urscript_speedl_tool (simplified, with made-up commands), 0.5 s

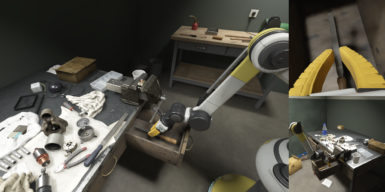R 43 699 526, -43 87 23, 46 0 89, 12. Camera 1390, 0 62 78, 100 0 0

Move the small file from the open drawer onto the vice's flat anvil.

speedl(in_tool([0.010, -0.017, -0.049, 0.17, 0.17, -0.49]), a=5)
rq_move(245)
